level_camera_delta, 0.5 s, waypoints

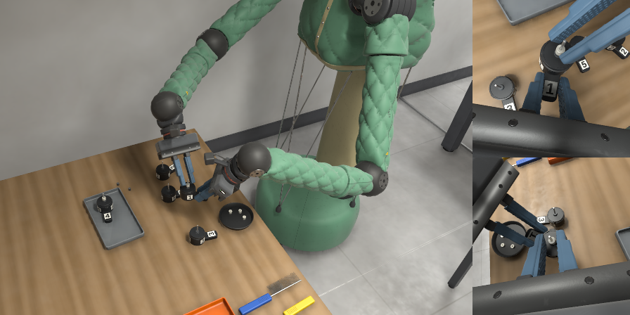R -69 889 894, 32 69 -65, -90 0 -44, 16. L -30 927 882, -63 77 11, 18 0 98, 21. Camera 1829, 5 66 75, 100 -7 0

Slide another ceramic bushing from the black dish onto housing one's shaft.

R472484557500500500524 L444511482500501500479
